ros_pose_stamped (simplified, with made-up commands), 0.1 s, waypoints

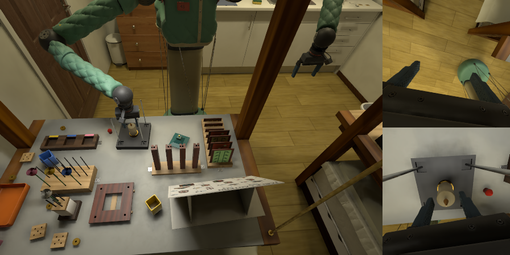R 608 -367 112, -1 -3 -100, 8 -100 3, 55. L 479 598 284, 0 0 -100, 0 -100 0, 110. Base. Camera 1317 -161 937, -62 10 -78, 12 99 3
right_pose: {position: {x: 0.6080, y: -0.3673, z: 0.1117}, orientation: {x: 0.999, y: 0.039, z: -0.005, w: 0.014}}
right_gripper: {position: 0.0548}
left_pose: {position: {x: 0.4787, y: 0.5982, z: 0.2837}, orientation: {x: -1.000, y: 0.000, z: 0.000, w: 0.000}}
left_gripper: {position: 0.1100}
base: {forward: 0.0000, left: 0.0000, turn_left: 0.000}

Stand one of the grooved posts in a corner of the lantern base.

right_pose: {position: {x: 0.6080, y: -0.3673, z: 0.2117}, orientation: {x: 0.999, y: 0.039, z: -0.003, w: 0.016}}
left_pose: {position: {x: 0.4789, y: 0.5980, z: 0.2836}, orientation: {x: -1.000, y: 0.000, z: 0.001, w: 0.000}}
base: {forward: 0.0000, left: 0.0003, turn_left: 0.000}
